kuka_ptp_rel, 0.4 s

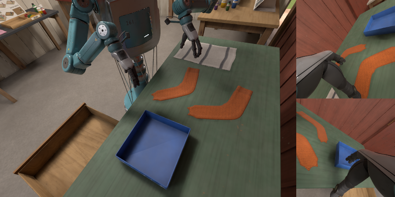R joints 33 39 -29 137 29 -105 48, 422 -211 998, 0 0 -100, 100 0 0, 96, tips 15 -12 123, 21 106 124, 4 106 125. L joints 65 43 -68 133 37 -98 76, 432 147 998, 0 0 -100, -100 0 0, 96, tips 15 12 123, 21 -106 124, 4 -106 125. Torso joints 342. Base. Camera 913 -364 1437, -58 26 -77, 52 85 -10

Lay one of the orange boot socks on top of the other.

R: PTP_REL {A1 0.01, A2 -0.02, A3 -0.03, A4 0.15, A5 -0.04, A6 -0.13, A7 0.07}
L: PTP_REL {A1 -0.03, A2 0.09, A3 0.02, A4 0.17, A5 -0.01, A6 -0.04, A7 0.06}
SET_base({forward 69.4, left -52.5, turn_left -1.75})
